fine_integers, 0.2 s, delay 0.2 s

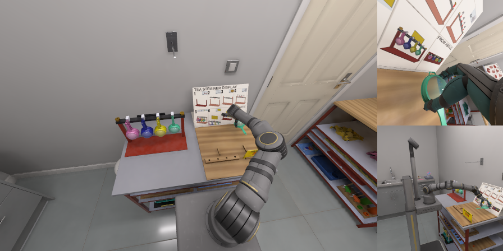R 594 -300 904, -10 -21 -97, 64 -76 10, 66, tips 13 1 105, 18 79 106, 3 80 105. Base. Head -8 47. Camera 19 147 1554, 67 -9 -73, -14 -99 0
59359,-29965,90437,27924,10093,-2410,6560,1272,105,10493,1768,7883,10617,326,7966,10520,0,0,0,-1389,8212

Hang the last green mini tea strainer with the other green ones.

56959,-19459,91590,20909,14644,-5789,5085,1256,917,10552,1765,7560,10658,334,7500,10527,-4,-25,-1,-1396,8213
